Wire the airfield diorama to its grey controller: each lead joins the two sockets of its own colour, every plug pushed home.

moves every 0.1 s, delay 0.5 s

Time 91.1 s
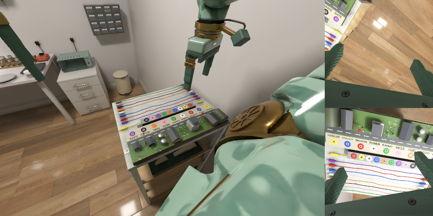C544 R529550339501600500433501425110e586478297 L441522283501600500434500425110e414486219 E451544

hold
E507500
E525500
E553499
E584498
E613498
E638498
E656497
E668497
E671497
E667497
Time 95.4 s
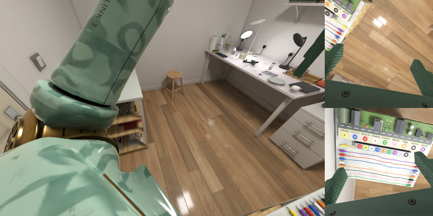C542 R609549192501600499437501577110e560480140 L568521287500600500437500577110e503486315 E550542

hold
hold
R500498500
hold
hold
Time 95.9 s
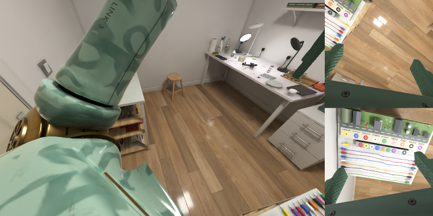C542 R612552194500600499437501577110e565480141 L570523289500600500437500577110e505486315 E550542

B500502496
B501506491
B502510486
B503513481
B504516476
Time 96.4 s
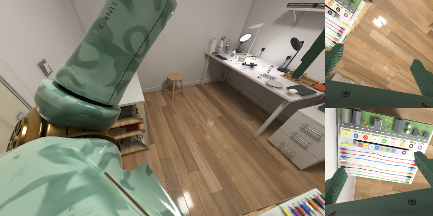C542 R612551194500600499437501577110e565480141 L570523289500600500437500577110e505485315 E550542

B504519470
B505522465
B506525461
B507529456
B507532452
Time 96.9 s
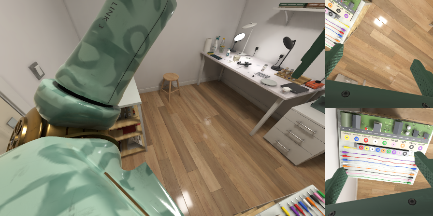C542 R612551194500600499437501577110e566480141 L570523289500600500437500577110e504485315 E550542

B508534447
B509536443
B510539438
B511542435
B512545431
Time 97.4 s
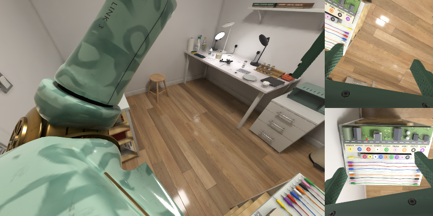C542 R612551194500600499437501577110e567480141 L570523289500600500437500577110e504485314 E550542

B512547428
B513549425
B513550422
B514551419
B514553417
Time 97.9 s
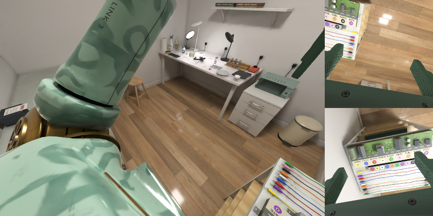C542 R612551194500600499437500577110e568480141 L570523289500600500437500577110e504485314 E550542

B515555415
B515556414
B516556412
B516557411
B517558409
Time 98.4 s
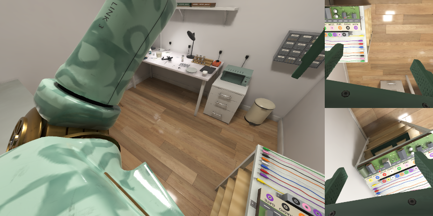C542 R612551194500600499437500577110e569480141 L570523289500600500437500577110e503485313 E550542

B516558409
B516558409
B516558409
B517558409
B516558410
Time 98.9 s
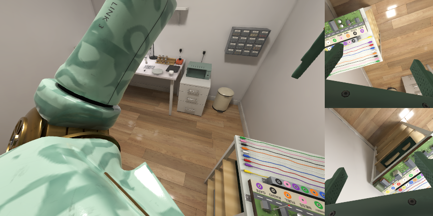C542 R612551194500600499437500577110e569480141 L570523289500600500437500577110e503485313 E550542

B516557411
B515556413
B515555415
B515554416
B515553418
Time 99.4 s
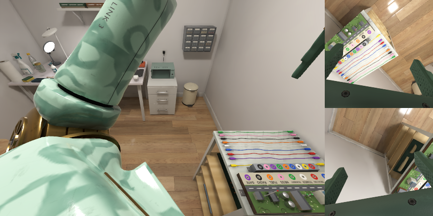C542 R612551194500600499437500577110e569480141 L570523289500600500437500577110e504485313 E550542

B514551421
B513549424
B512547427
B511545429
B511543433
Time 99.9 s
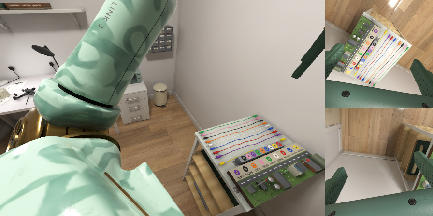C542 R612551194500600499437501577110e569480141 L570523289500600500437500577110e504485313 E550542

B511541437
B510538441
B509535445
B508532450
B507530454
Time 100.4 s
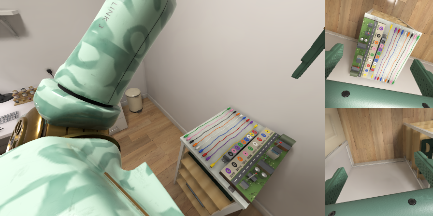C542 R612551194500600499437501577110e568480141 L570523289500600500437500577110e504485314 E550542

B506527459
B505524463
B504520468
B504517473
B503514479
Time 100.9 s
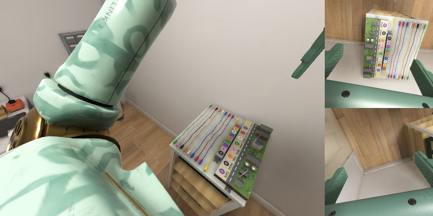C542 R612551194500600499437501577110e567480141 L570523289500600500437500577110e504485314 E550542

B502511484
B501507489
B501504494
B500502497
B498503495
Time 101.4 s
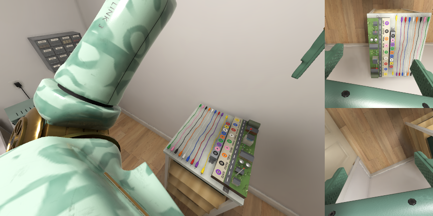C542 R612551194500600499437501577110e566480141 L570523289500600500437500577110e504485315 E550542

B495506490
B493510484
B490513478
B488517472
B486520467
